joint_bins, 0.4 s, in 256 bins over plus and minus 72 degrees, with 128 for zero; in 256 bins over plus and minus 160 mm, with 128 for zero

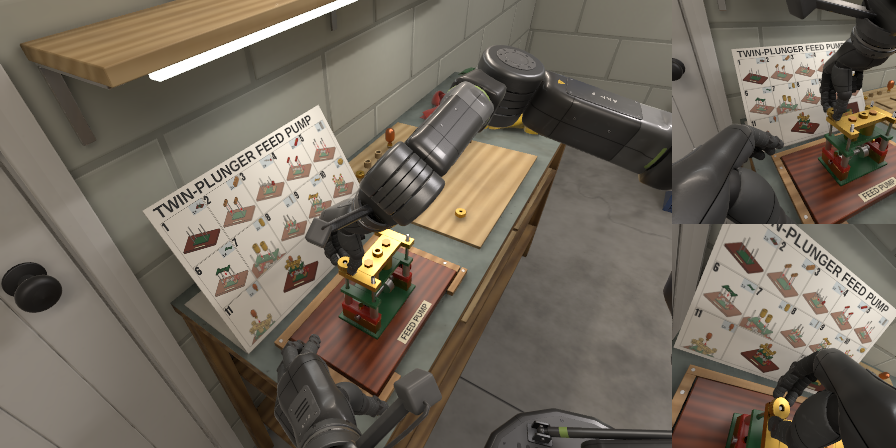R joints 116 12 -96 85 72 -101 108, 565 -35 164, 0 2 -100, 79 -62 -1, 17, tips 14 31 124, 23 63 124, 5 62 124, -10 42 56, -22 41 51. L joints 83 60 -67 105 105 -45 20, 519 139 151, -13 -60 -79, -89 43 -18, 96, tips 15 12 123, 21 -106 124, 4 -106 125, -13 -107 122, -28 -104 102. Torso joints 192. Base. Camera 426 362 610, 26 -71 -65, -96 -28 -8

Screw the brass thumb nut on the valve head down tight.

132 102 107 77 165 107 176 4 128 128 128 128 128 128 128 128 128 128 129 127 128 128 128 128 128 128 128 128 128 128 255 128 128 128 128 128 128 128 128 128 128 128 128 128 128 128 128 128 128 128
